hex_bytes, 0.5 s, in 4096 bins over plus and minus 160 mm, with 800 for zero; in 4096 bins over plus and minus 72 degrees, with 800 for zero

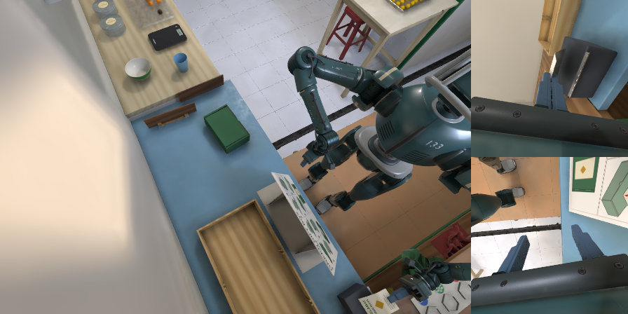R 335 957 371, -3 100 0, -81 -2 -58, 70. L 586 990 -181, -86 25 -45, 22 97 11, 0. Base. Camera 1129, 0 93 37, 100 0 0

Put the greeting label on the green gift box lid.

8008008008008008005CB8227887578007EC7FAFF0800800800
